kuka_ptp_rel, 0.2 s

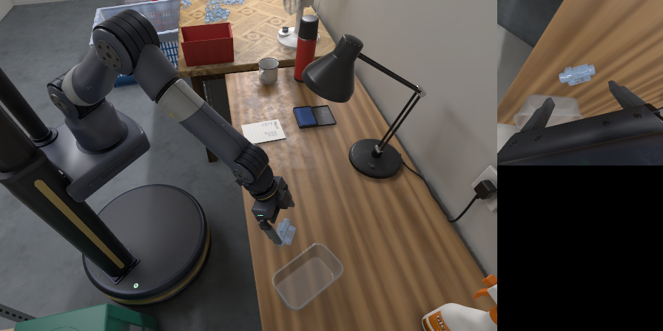R joints 82 59 66 6 31 -12, 162 -637 819, 11 -39 -91, 96 27 0, 106. Torso joints 470. Camera -181 -812 1520, 49 40 -77, 60 -80 -3

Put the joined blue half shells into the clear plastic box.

GRIP(110.0)
